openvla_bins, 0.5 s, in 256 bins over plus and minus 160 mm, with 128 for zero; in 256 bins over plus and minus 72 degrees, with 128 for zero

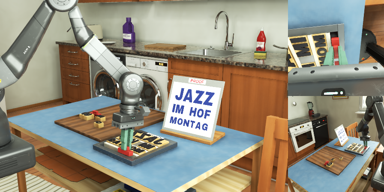R -63 177 1250, -8 98 15, -70 5 -71, 11. Base. Camera 530, -1 -97 -25

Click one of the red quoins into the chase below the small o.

128 133 129 136 130 121 3 128 128 128
